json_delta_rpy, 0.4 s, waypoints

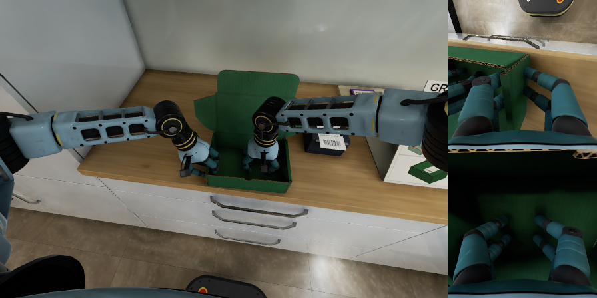R 484 -34 17, 0 0 -100, -6 100 0, 38, tips 19 -27 131, 19 27 131, -19 26 131, -19 -27 131. L 434 116 35, 3 -36 -93, -7 93 -36, 4, tips 18 8 127, 19 -12 129, -19 -12 129, -19 8 127. Base. Head 10 53. Camera 124 14 564, 60 11 -80, 17 -98 0

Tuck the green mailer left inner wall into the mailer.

{"right": {"position": {"x": 0.7, "y": -0.6, "z": 15.2}, "rotation": {"roll": 0.1, "pitch": 0.1, "yaw": -0.1}, "grip": 0.38, "thumb": {"thumb_x": -0.1, "thumb_y": 0.9, "thumb_z": 0.0}, "index": {"index_x": 0.0, "index_y": -0.8, "index_z": 0.0}, "middle": {"middle_x": 0.0, "middle_y": -2.4, "middle_z": 0.2}, "ring": {"ring_x": 0.0, "ring_y": 3.0, "ring_z": 0.0}}, "left": {"position": {"x": 1.6, "y": 0.5, "z": -0.8}, "rotation": {"roll": -0.3, "pitch": 0.0, "yaw": -0.1}, "grip": 0.00, "thumb": {"thumb_x": 1.0, "thumb_y": -14.1, "thumb_z": -7.1}, "index": {"index_x": 0.0, "index_y": 33.1, "index_z": -24.0}, "middle": {"middle_x": 0.0, "middle_y": 34.1, "middle_z": -24.0}, "ring": {"ring_x": 0.0, "ring_y": -26.0, "ring_z": -16.0}}}
